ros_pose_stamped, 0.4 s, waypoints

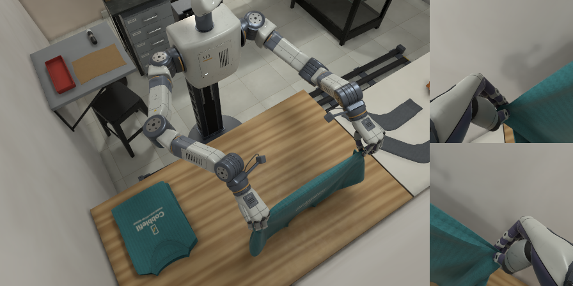R 823 -204 346, 32 3 -95, 95 6 32, 2, tips 15 30 124, 21 47 124, 5 47 126, -12 47 122, -28 49 110. L 795 238 347, 32 2 -95, -95 -6 -32, 0, tips 16 -31 123, 21 -46 124, 5 -44 124, -12 -46 122, -28 -49 110. Base. Camera 1010 -385 1322, -47 17 -87, 47 88 -9
right_pose: {position: {x: 0.8230, y: -0.2037, z: 0.3461}, orientation: {x: 0.675, y: 0.720, z: 0.120, w: 0.109}}
right_gripper: {position: 0.0015}
right_thumb: {thumb_x: 0.0150, thumb_y: 0.0304, thumb_z: 0.1236}
right_index: {index_x: 0.0212, index_y: 0.0467, index_z: 0.1245}
right_middle: {middle_x: 0.0046, middle_y: 0.0471, middle_z: 0.1256}
right_ring: {ring_x: -0.0124, ring_y: 0.0471, ring_z: 0.1220}
right_little: {little_x: -0.0280, little_y: 0.0485, little_z: 0.1097}
left_pose: {position: {x: 0.7950, y: 0.2383, z: 0.3468}, orientation: {x: -0.718, y: 0.676, z: -0.113, w: 0.118}}
left_gripper: {position: 0.0000}
left_thumb: {thumb_x: 0.0157, thumb_y: -0.0312, thumb_z: 0.1232}
left_index: {index_x: 0.0208, index_y: -0.0463, index_z: 0.1243}
left_middle: {middle_x: 0.0046, middle_y: -0.0437, middle_z: 0.1242}
left_ring: {ring_x: -0.0124, ring_y: -0.0464, ring_z: 0.1219}
left_little: {little_x: -0.0280, little_y: -0.0493, little_z: 0.1095}
base: {forward: 0.0000, left: 0.0000, turn_left: 0.000}

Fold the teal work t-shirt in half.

right_pose: {position: {x: 0.8482, y: -0.2019, z: 0.3805}, orientation: {x: 0.673, y: 0.716, z: 0.136, w: 0.128}}
right_gripper: {position: 0.0000}
right_thumb: {thumb_x: 0.0198, thumb_y: 0.0695, thumb_z: 0.1046}
right_index: {index_x: 0.0177, index_y: 0.0255, index_z: 0.1132}
right_middle: {middle_x: 0.0052, middle_y: 0.0351, middle_z: 0.1192}
right_little: {little_x: -0.0277, little_y: 0.0494, little_z: 0.1096}
left_pose: {position: {x: 0.8197, y: 0.2408, z: 0.3808}, orientation: {x: -0.715, y: 0.674, z: -0.129, w: 0.138}}
left_thumb: {thumb_x: 0.0206, thumb_y: -0.0686, thumb_z: 0.1043}
left_index: {index_x: 0.0181, index_y: -0.0258, index_z: 0.1129}
left_middle: {middle_x: 0.0052, middle_y: -0.0351, middle_z: 0.1189}
left_little: {little_x: -0.0279, little_y: -0.0496, little_z: 0.1095}
base: {forward: 0.0000, left: -0.0002, turn_left: 0.000}
